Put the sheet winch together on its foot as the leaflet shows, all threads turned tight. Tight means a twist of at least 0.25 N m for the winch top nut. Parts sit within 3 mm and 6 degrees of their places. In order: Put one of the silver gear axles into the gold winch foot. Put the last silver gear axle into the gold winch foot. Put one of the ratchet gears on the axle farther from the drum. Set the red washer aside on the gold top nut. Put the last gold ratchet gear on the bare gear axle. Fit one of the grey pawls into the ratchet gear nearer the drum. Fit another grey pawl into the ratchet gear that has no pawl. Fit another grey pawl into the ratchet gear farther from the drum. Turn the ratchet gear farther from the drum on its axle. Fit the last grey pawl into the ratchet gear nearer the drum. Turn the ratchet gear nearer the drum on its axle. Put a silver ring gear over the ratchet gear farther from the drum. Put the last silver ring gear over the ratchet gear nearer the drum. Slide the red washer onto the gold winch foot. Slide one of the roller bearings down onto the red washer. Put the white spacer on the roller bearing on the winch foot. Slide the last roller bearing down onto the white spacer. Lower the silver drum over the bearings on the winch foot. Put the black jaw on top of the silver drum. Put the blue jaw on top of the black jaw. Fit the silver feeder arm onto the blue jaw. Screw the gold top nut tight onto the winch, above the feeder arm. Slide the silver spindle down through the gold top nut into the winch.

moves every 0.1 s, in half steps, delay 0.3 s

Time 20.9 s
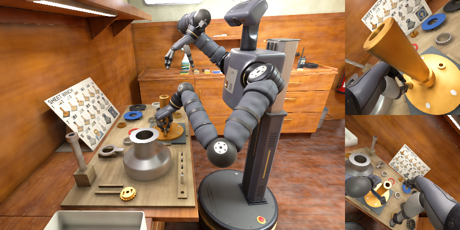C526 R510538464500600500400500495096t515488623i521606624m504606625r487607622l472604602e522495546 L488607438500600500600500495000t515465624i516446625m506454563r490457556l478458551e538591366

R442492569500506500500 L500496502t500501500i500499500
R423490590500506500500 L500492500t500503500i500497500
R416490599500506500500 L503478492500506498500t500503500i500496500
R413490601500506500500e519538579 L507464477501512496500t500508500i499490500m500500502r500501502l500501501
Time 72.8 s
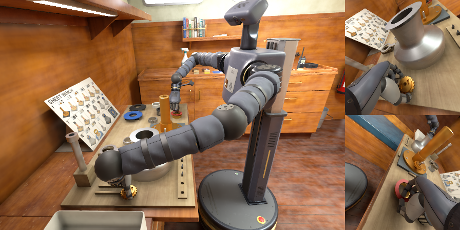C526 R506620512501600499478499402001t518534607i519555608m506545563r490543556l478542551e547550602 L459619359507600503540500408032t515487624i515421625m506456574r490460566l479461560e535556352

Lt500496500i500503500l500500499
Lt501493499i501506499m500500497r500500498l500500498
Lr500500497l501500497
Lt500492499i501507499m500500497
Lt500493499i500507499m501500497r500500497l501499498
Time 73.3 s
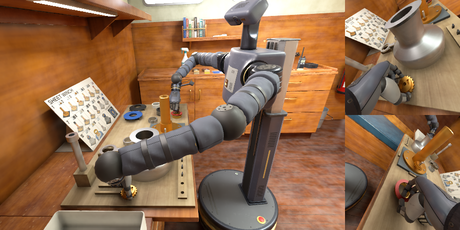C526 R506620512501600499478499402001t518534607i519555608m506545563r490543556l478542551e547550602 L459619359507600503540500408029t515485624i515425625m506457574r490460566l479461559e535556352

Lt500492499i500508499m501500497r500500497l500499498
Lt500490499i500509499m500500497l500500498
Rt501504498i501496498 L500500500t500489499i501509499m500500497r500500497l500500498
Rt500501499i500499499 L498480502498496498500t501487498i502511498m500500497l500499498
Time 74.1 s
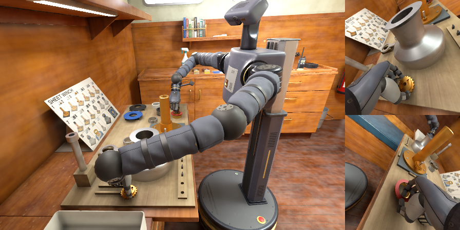C526 R506620512501600499478499402001t518534607i519555608m506545563r490543556l478542551e547550602 L458617359508600503542499409024t515481624i515428625m507456566r490460559l479460554e536554352

R491468509t500497500i499508500m500500506r500497504 L449444606493480493500e467458532
R479448521m500500506r500498507l501498506 L459464618495480495500m500499499r500499499l500499499e472466528
R469434534502500500500m500500506l500499504 L475478624495480495500
R460422541m500499505r500500504l500500503 L494484628495478495500
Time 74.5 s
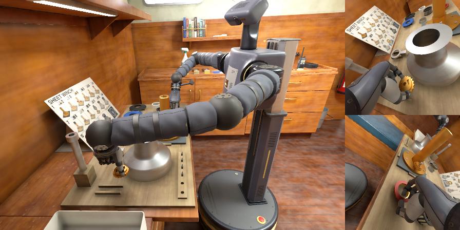C526 R505617512501600499478499402010t518528607i518562608m506544565r490542558l478541552e548549602 L449601374512599502553495416024t515481624i515429625m506456564r490459557l478459552e530545357

R457422545m500499504r500500502l500500502 L514488629496478497500e497466508
R462432541r500500502 L542492621498476502500
R469446532502500502500r500500502 L566494608499474504500
R483468518l501500501 L591496589501472506500
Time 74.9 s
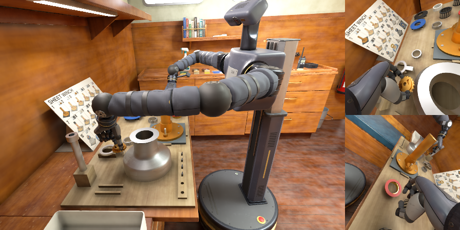C526 R498603519501600500478500402011t518528607i518565608m506544572r490540564l478540557e551546604 L445597401516599499565489425024t515481624i515429625m506455563r490458556l478458551e527539361

L609498576503472506500
L618502569503474506500e542456474
Rl500499501 L617504563503476506500e533464482
L605504557505474507500e522480487
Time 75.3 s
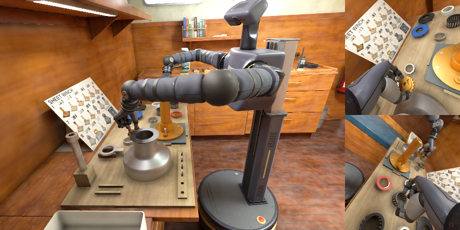C526 R492593525500600500478500402011t518528607i518565608m506543574r490540566l479540558e552544604 L460596422512599501579491439024t515481624i515429625m506455563r490458556l478458551e534530355

L586508546505474507500e506496497
L555514528503480505500
L525520511502488502500
L506514503
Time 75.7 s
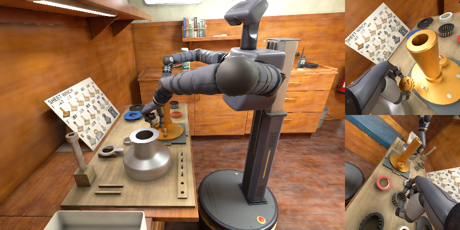C526 R492593525500600500478500402011t518528607i518565608m506543574r490540566l479539559e552544604 L483597435506600506589498454024t515481624i515429625m506455563r490458556l478458551e539526352

hold
hold
hold
hold
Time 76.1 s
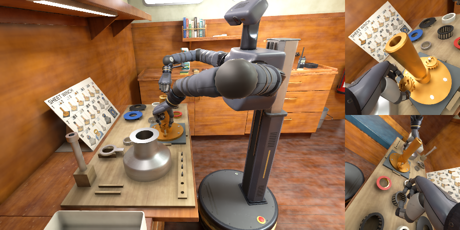C526 R492594525500600500478500402011t518528607i518565608m506543574r490540566l479539560e552544604 L488600438503600507592500461024t515481624i515429625m506455563r490458556l478458551e538527353

hold
hold
L500502502504498501500
L500504502
L500504500504498501500
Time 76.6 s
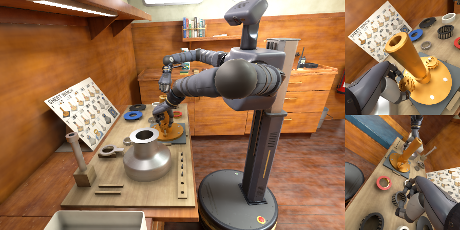C526 R492594525500600500478500402011t518528607i518565608m506543574r490540566l479539560e552544604 L488600438503600507592500461024t515481624i515429625m506455563r490458556l478458551e538527353

L500502500
L500504500
L500506500
L500512500
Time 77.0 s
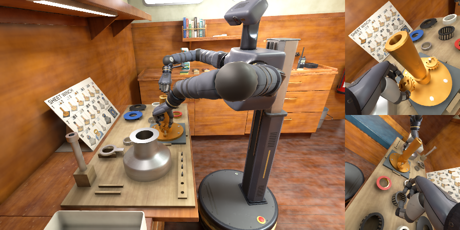C526 R492593525500600500478500402011t518528607i518565608m506543574r490540566l479539560e552544604 L488601438503599510593501463024t515481624i515429625m506455563r490458556l478458551e538529352

L500516500
L500520500
L500524500
L502526500
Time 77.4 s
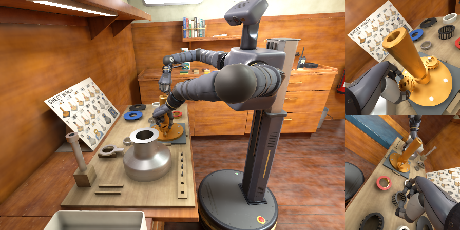C526 R492593525500600500478500402011t518528607i518565608m506543574r490540566l479539560e552544604 L488604438503599510593501462024t515481624i515429625m506455563r490458556l478458551e537531352

L502520500
L500512500
hold
hold
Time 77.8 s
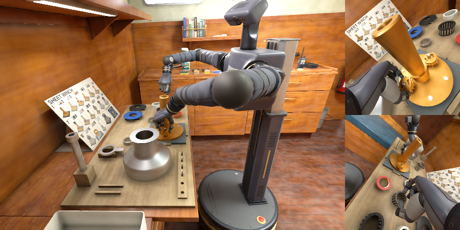C526 R492593525500600500478500402011t518528607i518565608m506543574r490540566l479539560e552544604 L488609438503599510593501463024t515481624i515429625m506455563r490458556l478458551e536534352

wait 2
Lt501493499i501507499
Lt500499500i500501500
L500496500t500502500i500498500
L500494500500498500500t500503500i500497500e500488502
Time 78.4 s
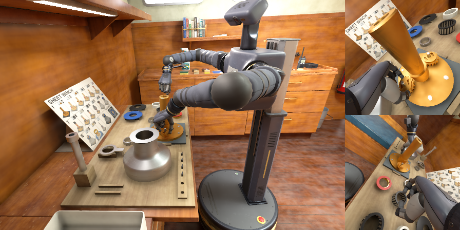C526 R492593525500600500478500402011t518528607i518565608m506543574r490540566l479539560e552544604 L488610438503599510593501462024t515481624i515429625m506455563r490458556l478458551e536534352

L502484498498490498500t500504500i500496500
L503476494498480498500t500507500i500492500m500501503r500501502l500501501
L507472481497464495500t500505500i500493500m500502507r500501504l501502505
L511474467495448491500i500495500m500502507l500501503
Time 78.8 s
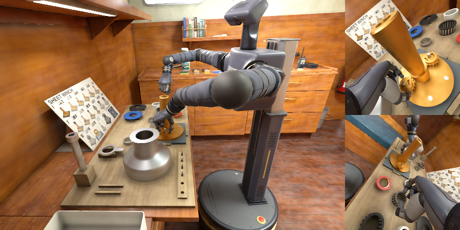C526 R492594525500600500478500402011t518528607i518565608m506543574r490540566l479539560e552544604 L488608438503600509594500465029t515484624i515425625m506455563r490458556l478458551e536532353

L518482454493438489500m500500507r500501507l501502506
L526488443491434489500i500499500r500501505e501484504
L531494438489434488500t500499500m500500503r500501505e501480506
L535498434488434488500t500499500l500500502e501482504
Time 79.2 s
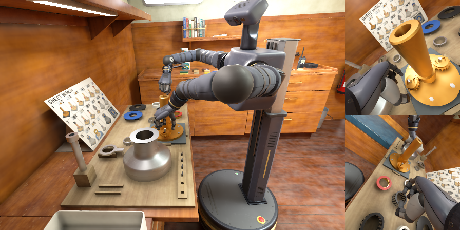C526 R492593525500600500478500402011t518528607i518565608m506543574r490540566l479539560e552544604 L490603431505600508600495499036t515489624i515418625m506457571r490459561l478460555e536530353

L536500428485434490500m500500501e501488504
L533502422483434494500
L532508414484434498500
L529514405486434502500
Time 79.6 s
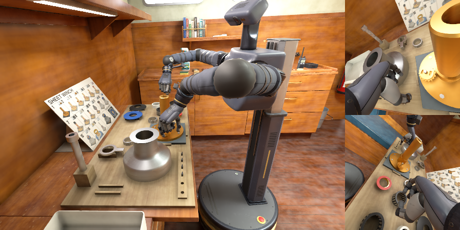C526 R493594525500600500478500402011t518528607i518565608m506543574r490540566l479539560e552544604 L497602419509599505590489542036t515489624i515418625m506457574r490460566l479461559e537527353

L524522396487434508500e530516474
L521528394490438515500
L517526409492448515500
L514524431494460511500
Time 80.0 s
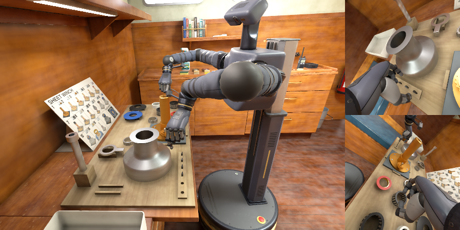C526 R492593525500600500478500402011t518528607i518565608m506543574r490540566l479539560e552544604 L503604397507600499555497583036t515489624i515418625m506456574r490460566l479461559e542529349

L505514462497478508500
L502504486
hold
hold
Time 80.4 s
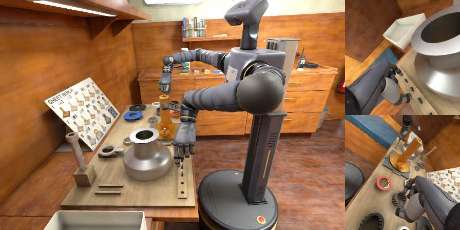C526 R493593525500600500478500402011t518528607i518565608m506543574r490540566l479539560e552544604 L506609382499600496528504596036t515489624i515418625m506456574r490460566l479461559e550534343

L501506490500490502500t500496500i500504500
L503512478501480506500t500488500i500512500
L504516470501474510500i500512500
L506516471501472510500t500498500i500502500
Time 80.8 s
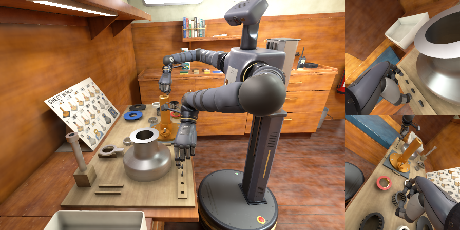C526 R492593525500600500478500402011t518528607i518565608m506543574r490540566l479539560e552544604 L506609381498600496526505597035t515488624i515419625m506456574r490460566l479461559e550535343

L505522480501478508500t500495499i500505499m500500498r500500498l500500498e500506500
L501524490499486506500t500497500i500502500m500500501r499500500l501500500
L500516498m500500501l500500501
L500506500500498500500t500499500i500503500m500500501l500500501
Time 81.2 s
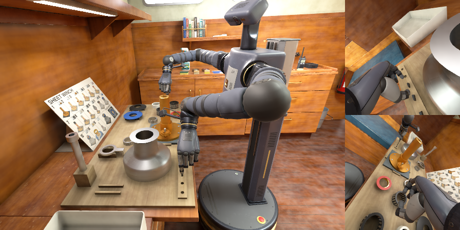C526 R493593525500600500478500402011t518528607i518565608m506543574r490540566l479539560e552544604 L506613376492600496507505600022t515479624i515428625m507456574r490460566l479461559e552537342

Lt500495499i500507499m500500497r500499498l500500498
Lt499500500i500501500m499500500r501500500l501500500
Lt500501500i500498500m500500501
Lm500500502r500500501
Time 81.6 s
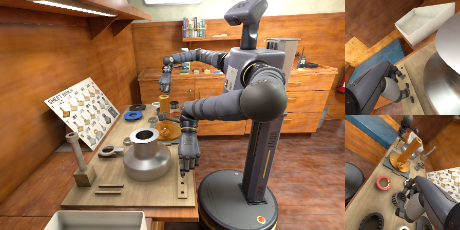C526 R492593525500600500478500402011t518528607i518565608m506543574r490540566l479539560e552544604 L506615375491600495504505600015t515475624i515433625m507456573r490460566l478461559e551538342

Ll500500501
hold
Lt500497500i500503500
L500508500500498500500t500496500i500504500
L500514500i500504500
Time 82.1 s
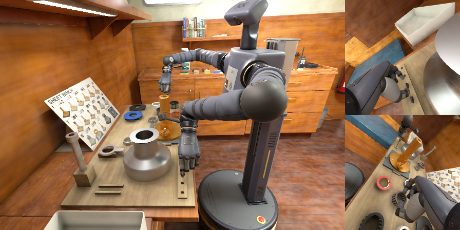C526 R492593525500600500478500402011t518528607i518565608m506543574r490540566l479539560e552544604 L506615375491600495504505600017t515476624i515431625m506457574r490460566l479461560e551538342

L500514500500498500500t500496500i500504500
L500510500i500504500e500512498
L500506500t500497500i500504500
Lt500497500i500504500
Lt500497500i501505500
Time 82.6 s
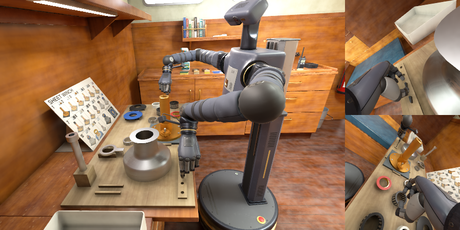C526 R492594525500600500478500402011t518528607i518565608m506543574r490540566l479539560e552544604 L506618375491599495503505600010t515471624i515436625m506457574r490460566l479461560e550539342

Lt500497500i501505500
Lt500501500i501505500
Lt500499499i500502499
Lt500494498i500505498m500500498r500500498l500500498
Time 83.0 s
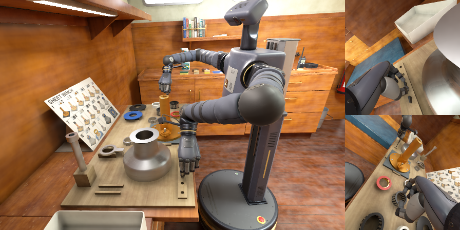C526 R492593525500600500478500402011t518528607i518565608m506543574r490540566l479539560e552545604 L506618375491600495503505600004t515468624i516441626m506457574r490460566l479461560e550540342

Li500503498m500500497r500500497
Lm500500497l501500497
Li501504499m500500497r500500497
Lt501495499m500500497r500500497l501500498
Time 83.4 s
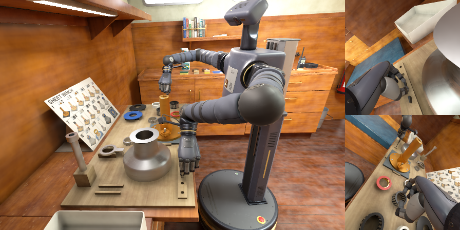C526 R492593525500600500478500402011t518528607i518565608m506543574r490540566l479539560e552545604 L506618375491600495503505600004t515468624i516443625m506456573r490460565l479461559e550540342

Lm500500497l500500498
L500498500
L500492500m500500497r500499498l500499498
L500482500
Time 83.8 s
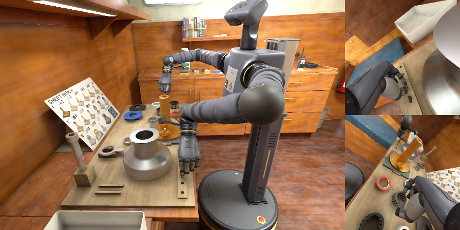C526 R492593525500600500478500402011t518528607i518565608m506543574r490540566l479539560e552545604 L506618375491600495503505600003t515467624i516442625m507456570r490460562l479461556e550540342

L500472500500502500500
L499466504500508498500
L495468520501524494500
L488472541500542488500
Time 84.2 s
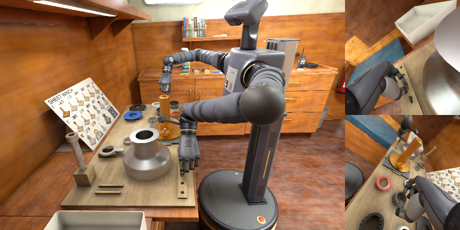C526 R492593525500600500478500402011t518528607i518565608m506543574r490540566l479539560e552545604 L506616375491600495503505600003t515467624i516442625m507456567r490459560l479460554e551539342

L480472572500556484500e465472521
L474470597502566484500e451464534
L473470609506570485500e450464540
L473470609508570487500
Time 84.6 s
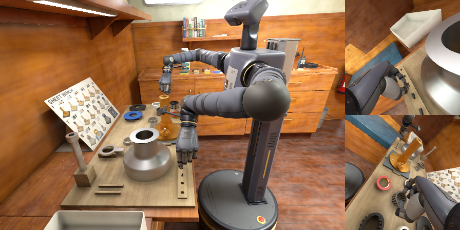C526 R493593525500600500478500402011t518528607i518565608m506543574r490540566l479539560e552544604 L505609381497600496525504597003t515467624i516442625m507456566r490459559l479460554e549535344

L474470603511570491500
L472472597512570498500
L473476591514570504500e490488511
L474478585515570506500e500492502
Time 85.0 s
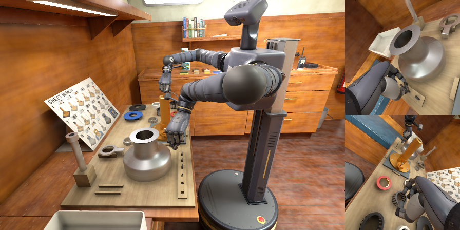C526 R492594525500600500478500402011t518528607i518565608m506543574r490540566l479539560e552544604 L499603405506600499570496572003t515467624i516442625m507456566r490459559l479460554e539528351

L477480582515570510500e502500498
L479486576514568514500e503508496
L480496570512568514500
L483506562508566513500
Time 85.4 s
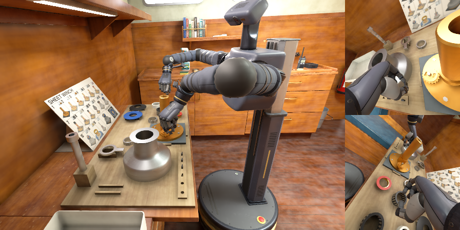C526 R492594525500600500478500402011t518528607i518565608m506543574r490540566l479539560e552544604 L494598424506600505596493527003t515467624i516442625m507456566r490459559l479460554e538527353

L488516543504558513500
L493526523503544510500
L497532508501524506500
L500534502500510502500e494516503
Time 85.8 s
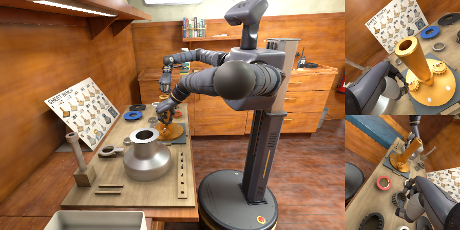C526 R492593525500600500478500402011t518528607i518565608m506543574r490540566l479539560e552544604 L490597439500600510597502478003t515467624i516442625m507456566r490459559l479460554e537530353

L500524500e496508501
Le500504498
hold
hold
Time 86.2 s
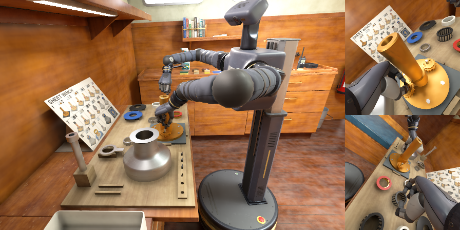C526 R492593525500600500478500402011t518528607i518565608m506543574r490540566l479539560e552544604 L489604441498600510592505462003t515467624i516442625m507456566r490459559l479460554e536533353

hold
hold
hold
L500502500502494502500
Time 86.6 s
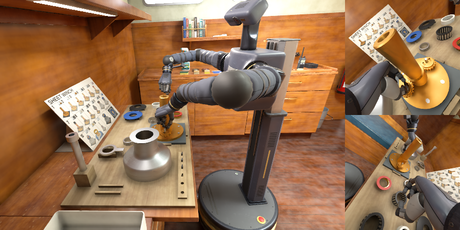C526 R492593525500600500478500402011t518528607i518565608m506543574r490540566l479539560e552545604 L489604441498599510592506462003t515467624i516442625m507456566r490459559l479460554e536533353

L500504500503490505500
L502504498
L500504498502498502500
L500504500
L500506500
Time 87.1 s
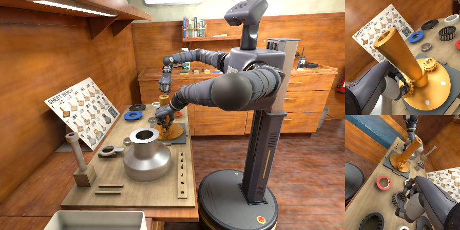C526 R492593525500600500478500402011t518528607i518565608m506543574r490540566l479539560e552545604 L489605441496599511594508466003t515467624i516442625m507456566r490459559l479460554e536535352

L500506500t502496499r500499499
L500508500
hold
hold
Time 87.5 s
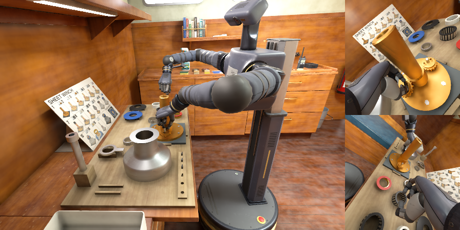C526 R492593525500600500478500402011t518528607i518565608m506543574r490540566l479539560e552545604 L489606441495599512594509466003t515467624i516442625m507456566r490459559l479460554e536536352

hold
L500498500t500498499i500502499
L500496500t499500500i500501500
L500496500t500501500i500498500
L500494498t500503500i500497500
